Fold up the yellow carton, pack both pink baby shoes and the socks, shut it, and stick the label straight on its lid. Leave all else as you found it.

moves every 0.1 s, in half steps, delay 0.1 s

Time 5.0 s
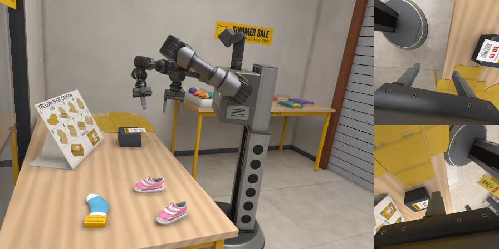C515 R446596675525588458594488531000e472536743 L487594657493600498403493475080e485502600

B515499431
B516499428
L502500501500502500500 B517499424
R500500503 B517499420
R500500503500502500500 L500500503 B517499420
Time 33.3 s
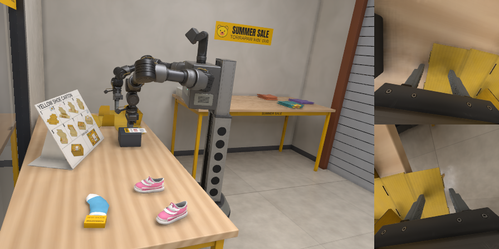C515 R375633795506597478465523591060e425538830 L426632665494599511464488592059e452532610

R500502500 L502512501503500500500
hold
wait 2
R498500499
hold
R497500497
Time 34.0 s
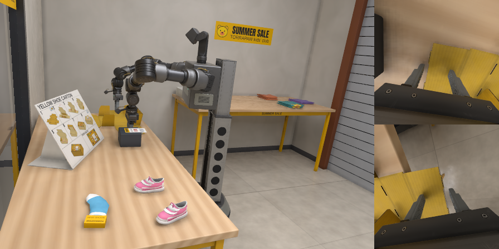C515 R375633796506597478465523591060e425539830 L426632665494599510464488593059e452532610

R497500497
hold
hold
R504500488 L498508512
R509500479 L496506520
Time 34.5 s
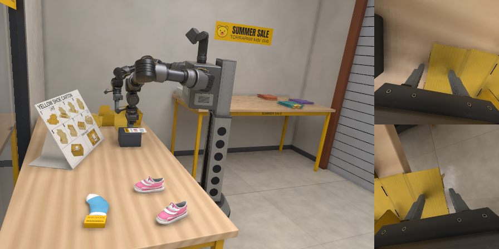C515 R375633795506597478465523591060e425539829 L426632665494599510464489593060e452532610

R510500478e500490497 L496504527
R508500483e499488494 L494502529
R505498491e500494500 L494498523
R503494490498498499500 L495494522
R503488487 L495488519
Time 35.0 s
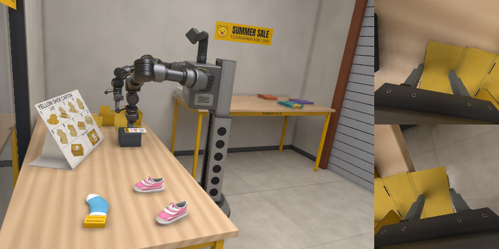C515 R377633793506598479465522591062e425537829 L425632668495599509464490593062e450532613

R507482482 L493480518
R508476478498498499500 L491470521
R509470474500498500500 L490464525
R511464468502498501500 L488458534e500470510
R513460462502498501500 L486456540507500503507e497468516
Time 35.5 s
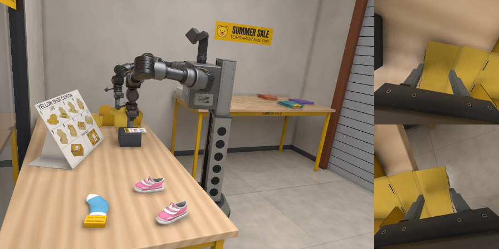C515 R377627792505598482465518592063e425534829 L425627669495600508464491593063e450529614

R517462454503498500507 L483456546
R518466450501498498500 L480460553
R516466459504500501500 L480466543
R516462459502500504500 L482466545500500503500
R522466451499500504500 L482470550501500506500
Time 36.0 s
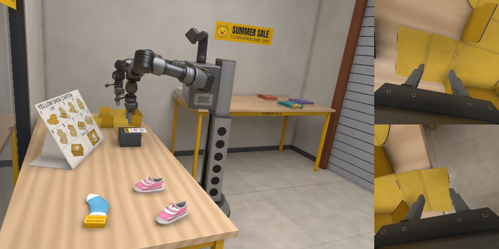C515 R381618782503599487464514592060e425527826 L421617679494599511464487592060e449522620

R521476445499500504500 L480478556
R521490442497500503500 L476492558499500504500
R520500447495502503500 L477500554501498506500
R509498479486502504500 L490498522507498513500
R496488515476502504500 L506488487516498518500e524500442
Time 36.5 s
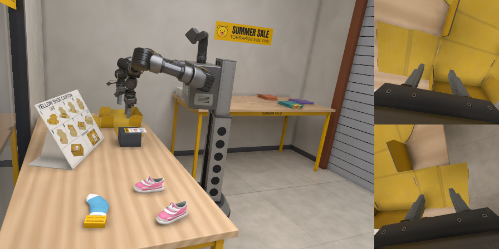C515 R386614769499599484464515592060e425524824 L416613692489599511464485592060e444520631

R485484544468502498500 L521486455525498520500e547510391
R478490559465502492480 L526490439532498518480e567526364
R473502565465500489500 L527502432534498515500
R474512564463500488500 L523514434536500516500
R476518561462502490500 L522520438535498518500
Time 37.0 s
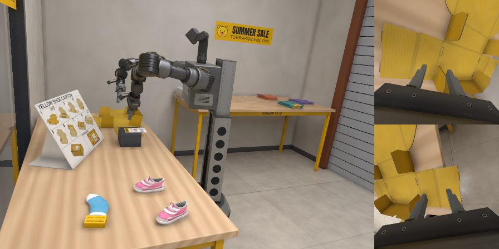C515 R381612781503591458467541585041e431530839 L421612680474591533467459585041e456524606

R479518558464504491500 L523520444532498518500
R481518552467504494500 L520520450529496515500
R484514541473504496500 L516516459524496515500
R490510525484502497500 L510510475515498510500
L504504488
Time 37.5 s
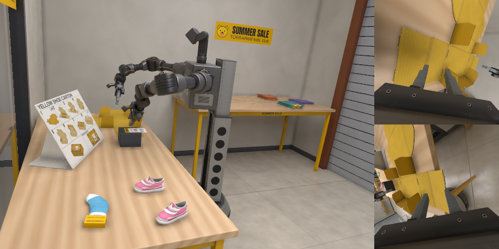C515 R376616794507575434472565571040e434540845 L426616667461575553472436571040e481542581

hold
hold
hold
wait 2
R502500501
R503500503
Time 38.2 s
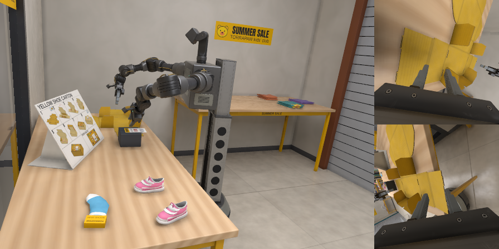C515 R376617794508574434472566570040e434541845 L426617666460574554473434570040e485544579

hold
hold
hold
R500506500490504497500 L499502502495502496514
R503514500478506495500 L496502499488502493500
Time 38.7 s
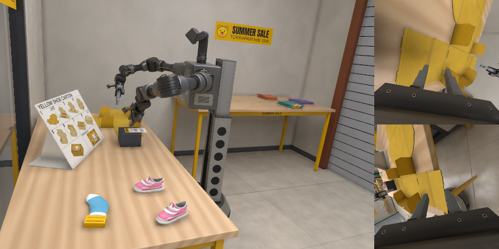C515 R376616794507574433473566570040e434541846 L426617666460575554473435571040e485544579

R503526503462508490500 L491504498477504487500
R502532504449510487500 L488504498468506482500
R502538507440514485500 L487504497464508478500e418436570
R503538505437516485494 L487504494460508476506
R509536495446514487500 L493510487459508474500
